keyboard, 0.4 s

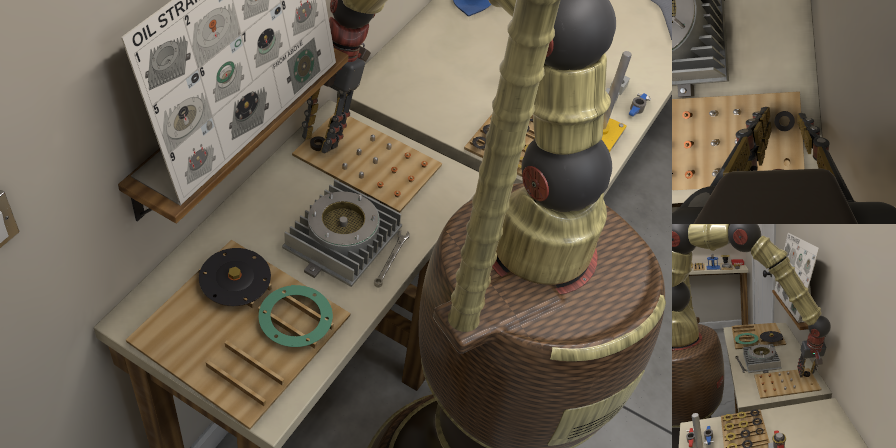R 4 1294 1318, -21 94 -28, -80 0 59, 44. Camera 1329, 2 77 64, 100 -3 0

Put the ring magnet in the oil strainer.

> x14
